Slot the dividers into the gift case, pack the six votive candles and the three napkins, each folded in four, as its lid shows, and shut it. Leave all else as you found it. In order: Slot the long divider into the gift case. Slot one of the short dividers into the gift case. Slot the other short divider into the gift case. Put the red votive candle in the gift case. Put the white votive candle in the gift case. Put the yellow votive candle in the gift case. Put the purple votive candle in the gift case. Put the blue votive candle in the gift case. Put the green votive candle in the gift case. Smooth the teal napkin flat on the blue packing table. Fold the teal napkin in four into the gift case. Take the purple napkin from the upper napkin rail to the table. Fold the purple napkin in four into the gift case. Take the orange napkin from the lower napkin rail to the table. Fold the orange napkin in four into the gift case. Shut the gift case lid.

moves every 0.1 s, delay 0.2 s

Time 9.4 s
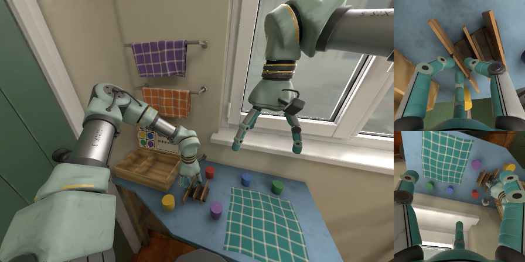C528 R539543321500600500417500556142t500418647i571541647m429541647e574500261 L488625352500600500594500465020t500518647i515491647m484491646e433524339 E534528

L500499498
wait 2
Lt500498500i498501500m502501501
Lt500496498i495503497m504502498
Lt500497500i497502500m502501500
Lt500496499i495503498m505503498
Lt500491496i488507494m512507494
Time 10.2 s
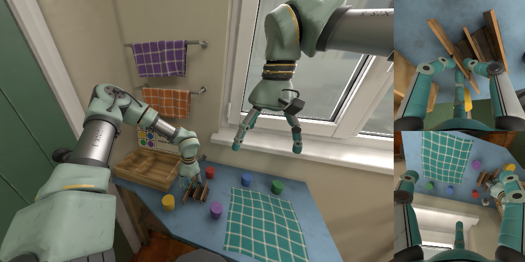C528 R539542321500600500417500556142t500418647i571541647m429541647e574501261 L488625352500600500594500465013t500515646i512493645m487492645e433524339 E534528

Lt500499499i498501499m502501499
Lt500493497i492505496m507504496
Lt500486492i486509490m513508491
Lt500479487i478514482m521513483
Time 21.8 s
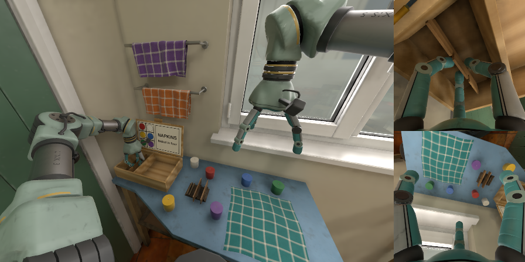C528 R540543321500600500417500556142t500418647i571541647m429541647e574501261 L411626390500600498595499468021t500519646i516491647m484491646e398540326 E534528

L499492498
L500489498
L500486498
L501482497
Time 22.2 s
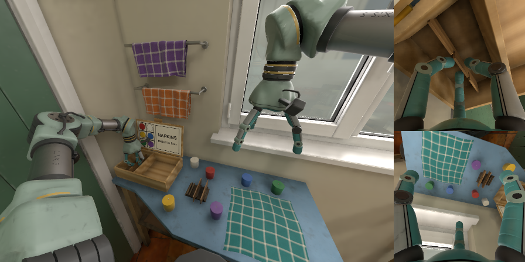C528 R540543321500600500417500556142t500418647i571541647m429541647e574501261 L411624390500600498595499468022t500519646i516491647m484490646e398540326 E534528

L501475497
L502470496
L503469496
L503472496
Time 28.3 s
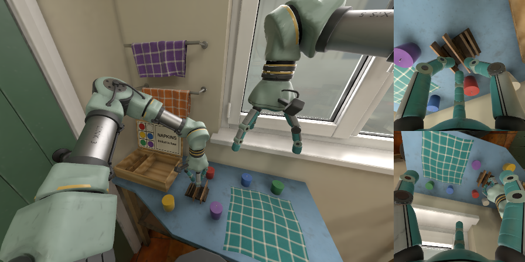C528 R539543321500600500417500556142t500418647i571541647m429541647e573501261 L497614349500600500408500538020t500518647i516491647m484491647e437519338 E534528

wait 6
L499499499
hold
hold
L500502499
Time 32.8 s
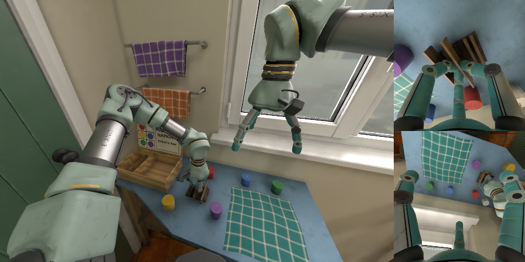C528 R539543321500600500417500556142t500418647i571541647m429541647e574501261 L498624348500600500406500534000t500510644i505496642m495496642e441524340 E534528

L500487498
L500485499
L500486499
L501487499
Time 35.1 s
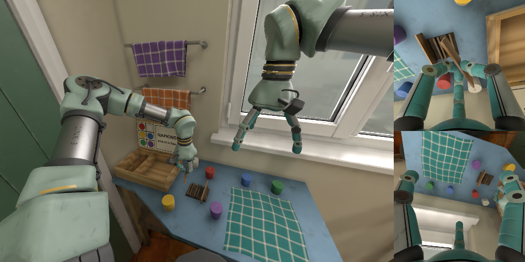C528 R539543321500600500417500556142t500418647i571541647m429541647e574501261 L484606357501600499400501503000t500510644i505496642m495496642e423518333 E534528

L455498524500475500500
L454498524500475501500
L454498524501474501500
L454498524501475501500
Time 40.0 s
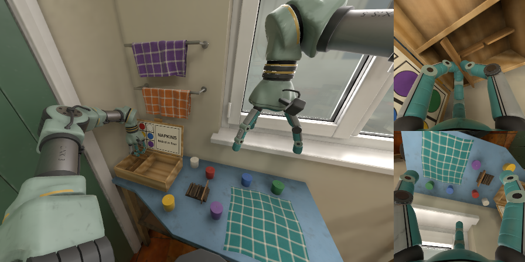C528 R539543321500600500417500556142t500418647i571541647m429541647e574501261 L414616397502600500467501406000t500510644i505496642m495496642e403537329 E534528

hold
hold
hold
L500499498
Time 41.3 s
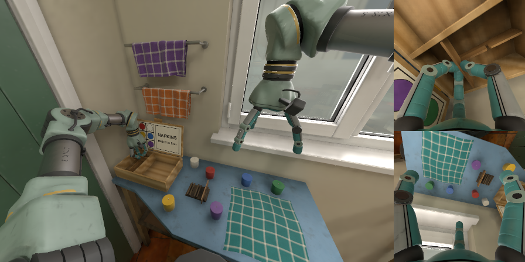C528 R539543321500600500417500556142t500418647i571541647m429541647e574501261 L414620397502600500467501406000t500510644i505496642m495496642e404539330 E534528

L501503498
L501502498
hold
hold
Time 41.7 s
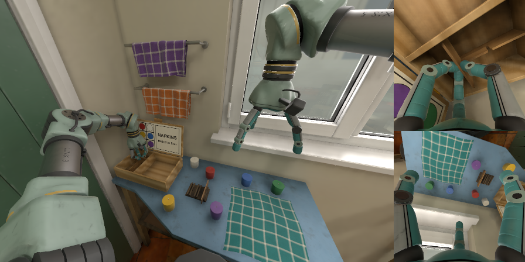C528 R539543321500600500417500556142t500418647i571541647m429541647e574501261 L414621397502600500467501406000t500510644i505496642m495496642e404539330 E534528

R500499499
hold
hold
L500500498
L500499498
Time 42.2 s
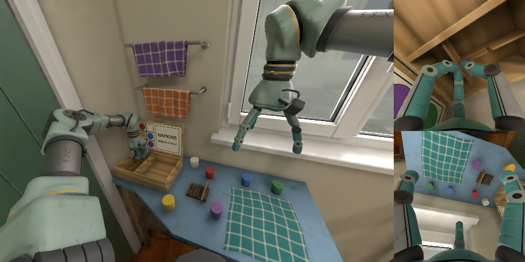C528 R539543321500600500417500556142t500418647i571541647m429541647e574501261 L414621397502600500467501406000t500510644i505495642m495496642e404539330 E534528

hold
L500498498t500479487i477515481m523515481
Lt500482489i480513484m520513484
L500497498t500487492i485510489m515510489
Lt500495498i495504497m505503497
L500497498t500501500i501500500m500499500
L500496498t500501500i501499500m499499500
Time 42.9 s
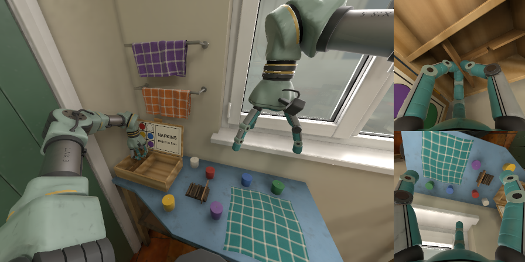C528 R539543321500600500417500556142t500418647i571541647m429541647e574501261 L414621397502600500467501406001t500510644i505495643m494495643e404539330 E534528

Lt500501499
Li500500499
Lt500500499m499500499
Li500500499
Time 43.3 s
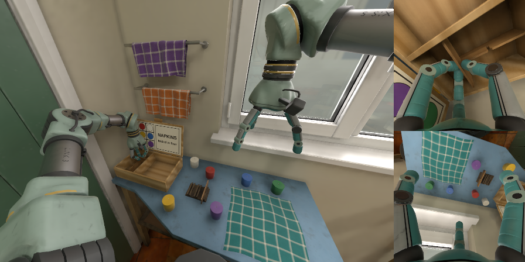C528 R539542321500600500417500556142t500418647i571541647m429541647e574501261 L414621397502600500467501406005t500513644i507494643m493494643e404539330 E534528

hold
hold
hold
hold
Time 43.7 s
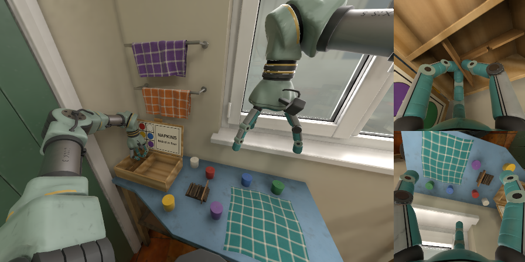C528 R539542321500600500417500556142t500418647i571541647m429541647e574501261 L414621397502600500467501406006t500513644i507494642m492494643e404539330 E534528

L500497498t500501500i502499500m499500500
hold
Lt500502500m498499500
Lt500503501i504498502m497498502
Lt500505502i507497503m494497503
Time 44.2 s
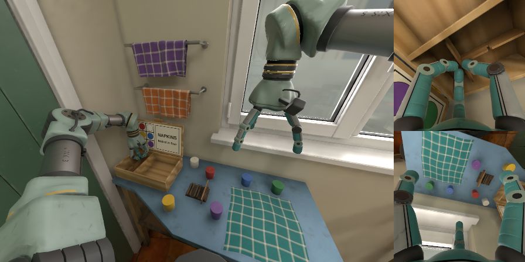C528 R539542321500600500417500556142t500418647i571541647m429541647e574501261 L414621397502600500467501406008t500514644i509493642m491494643e404539330 E534528

Lt500505502i507497503m493497503
Lt500505501i506498502m494497502
Li504499501m495498501
Li503499501
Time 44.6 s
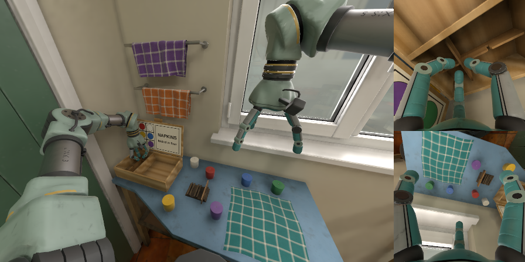C528 R539542321500600500417500556142t500418647i571541647m429541647e574501261 L414621397502600500467501406022t500520646i516490646m484490646e404539330 E534528

hold
hold
L501494497
L501490497e499501499
L501483496
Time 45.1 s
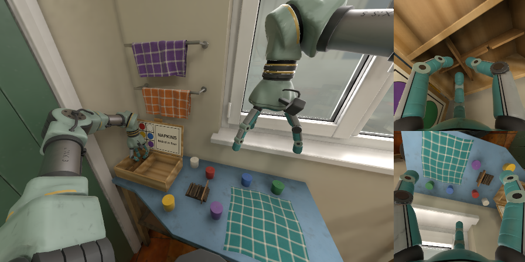C528 R539543321500600500417500556142t500418647i571541647m429541647e574501261 L414620397502600500467501406027t500522646i518489646m481489646e404539330 E534528

L502477495
L506472492500502500500
L512471489500505500500
L520475485500509500500t500497499i495503498m504502498
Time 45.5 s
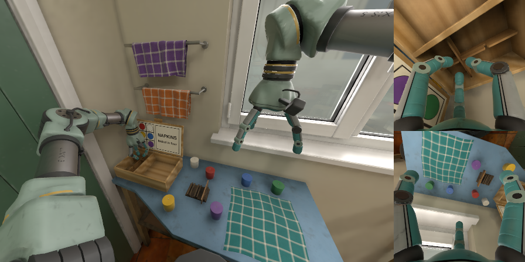C528 R539543321500600500417500556142t500418647i571541647m429541647e574501261 L415616396502600500467501406027t500522646i518489646m481489646e402538329 E534528

L528480481500514500500t500501500i500501500m499500500
L537487477500518500500t500497499i496503498m504502498
L543492474500522500500t500494498i492505497m508505497
L547495472500524500500t500490496i487507494m513507494
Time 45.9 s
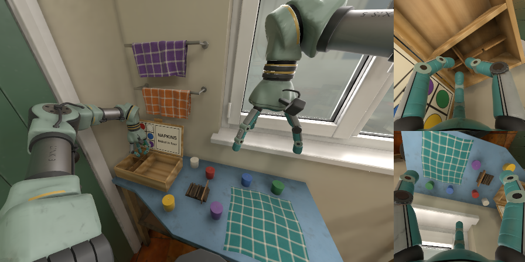C528 R540543321500600500417500556142t500418647i571541647m429541647e574501261 L422609392502600500455501411024t500521646i516491646m482490645e400533325 E534528

L549496471500525500500t500502501i504497502m497498502
L550497471500526500500t500506503i508495504m493496504
L550497471500526500500t500506503e511492505
L550497471500526500500e514492507
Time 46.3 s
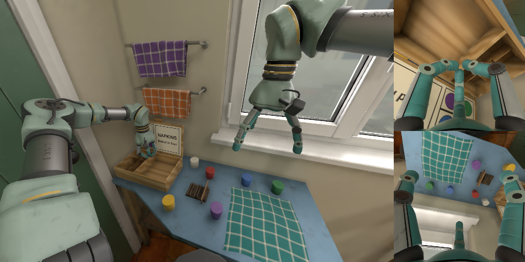C528 R539543321500600500417500556142t500418647i571541647m429541647e574501261 L437608383502600500434501425018t500518645i514492645m486492645e401530325 E534528

L550498471500525500500i499500500m500500501e516492508
L550498471500525500500i499500500
L550498471500525500500m501500500
L550497471500526500500t500499500
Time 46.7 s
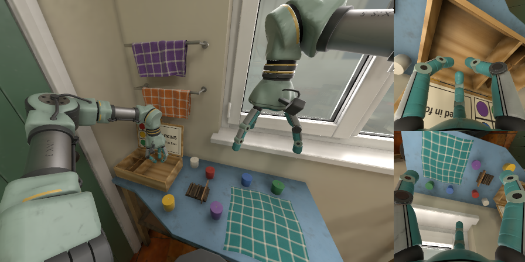C528 R539542321500600500417500556142t500418647i571541647m429541647e574501261 L450607376501600500418501443023t500520646i516490647m483490647e404527326 E534528

L550497471500526500500t500499500i499501500m501501499
L550497472500526499500t500499500i500501500
L549498472500525499500
L549498472500525499500i501500500e533492513
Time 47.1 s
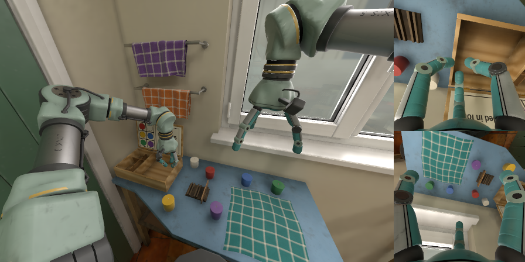C528 R539542321500600500417500556142t500418647i571541647m429541647e574500261 L468607367500600499404500471021t500519646i516491647m484491646e413522330 E534528

L549498471500525500500i499500500e536492513
L550498471500526500500t500497499i495503498m504502499e540493513
L550498471500525500500t500501500i499500500m499499500e541494512
L548500472500524500500t500497499i496502498m503502499e541493510
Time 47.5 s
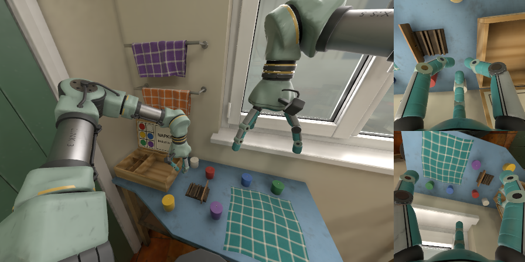C528 R539543321500600500417500556142t500418647i571541647m429541647e574501261 L481607359500600499400500495020t500519646i516491646m484491646e421519332 E534528

L545503474500522500500t500500501i502499501m499499501e541497510
L540508476500518499500
L535514479500515499500
L528517482500511499500
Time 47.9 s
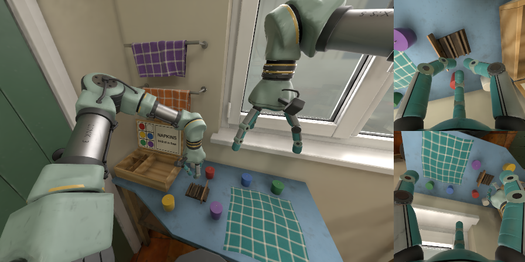C528 R539542321500600500417500556142t500418647i571541647m429541647e573500261 L497608351500600499403500523018t500518647i514492646m485492646e436517336 E534528

L522518486500508500500m499500500
L516515489
L511511492500503500500
L507506495
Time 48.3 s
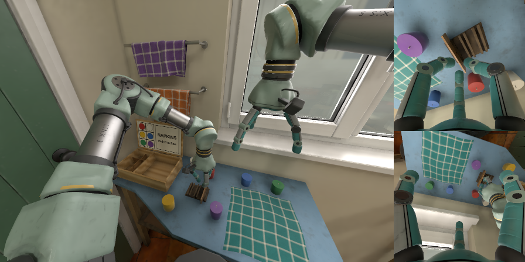C528 R539542321500600500417500556142t500418647i571541647m429541647e573500261 L505614346500600499405500532019t500518647i515492647m485491646e445518338 E534528

hold
hold
hold
hold
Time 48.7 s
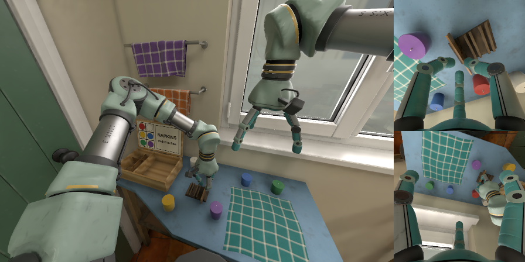C528 R539542321500600500417500556142t500418647i571541647m429541647e573500261 L506616345500600499406500534019t500518647i515492647m484491646e447519339 E534528

hold
L500498499
L500498500
hold
hold
L500499499
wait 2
L500502498
L500505498501500500500
L500510498
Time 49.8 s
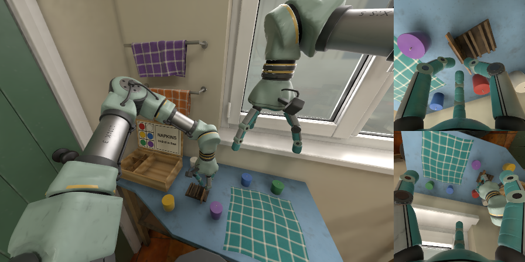C528 R539542321500600500417500556142t500418647i571541647m429541647e573500261 L506616345500600499406500534019t500518647i515492647m484491646e447519339 E534528

L501513498
L501515498
L501514498
L500513499501500500500
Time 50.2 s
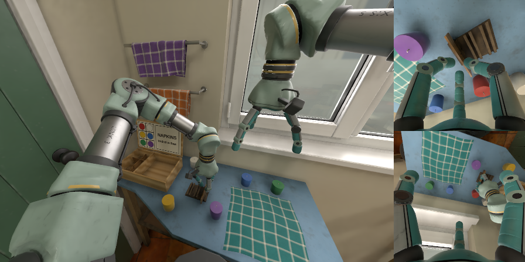C528 R539542321500600500417500556142t500418647i571541647m429541647e573500261 L507619345500600500406500534019t500518647i515492647m484491646e448521340 E534528

L500511499
L500509498
L500506498
L500503498
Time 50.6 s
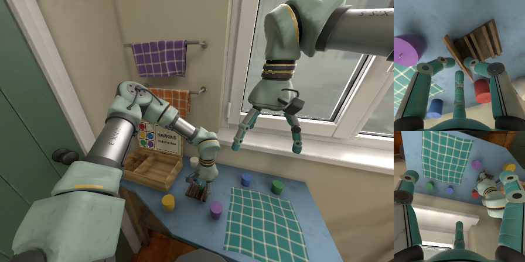C528 R539542321500600500417500556142t500418647i571541647m429541647e573500261 L507623345500600500406500534019t500518647i515492647m484491646e449523341 E534528

hold
hold
L500499499
hold
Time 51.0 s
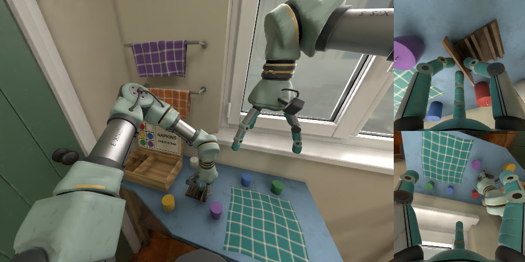C528 R539542321500600500417500556142t500418647i571541647m429541647e573500261 L507625345500600501406500534019t500518647i515492647m484491646e450524341 E534528

hold
Lt500497499i497501499m502501499
Lt500494498i493504497m507504497
Lt500498499i498501499m502501499
Lt500493497i492505496m508505496
Lt500501501i502499502m499499502
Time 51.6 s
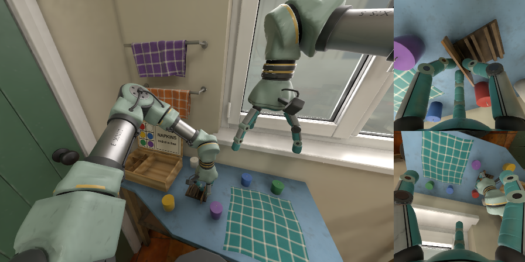C528 R539542321500600500417500556142t500418647i571541647m429541647e573500261 L507625345500600501406500534010t500514645i511494645m488493645e450524341 E534528

Lt500497499i496502499m503502499
Lt500492496i491506494m509505495
Lt500488494i486508491m514508491
Lt500486493i485510490m515509490
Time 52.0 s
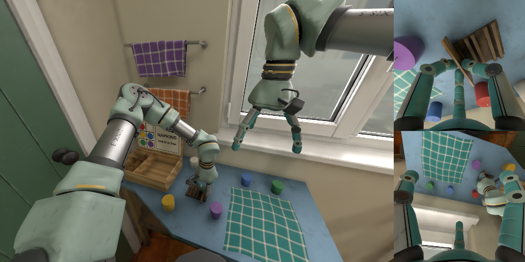C528 R539542321500600500417500556142t500418647i571541647m429541647e573500261 L507625345500600501406500534007t500512645i509494645m490494645e450524341 E534528

Lt500485492i484510489m515510489
Lt500479487i477514481m522514482
L499498499t500478485i476515478m524515479
Lt500477485i475516478m525515479
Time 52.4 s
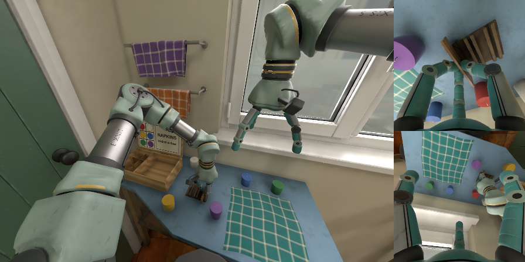C528 R539542321500600500417500556142t500418647i571541647m429541647e573500261 L507625345500600501406500534000t500510644i505496643m494496643e450524341 E534528

hold
hold
Lm524516478
hold
hold
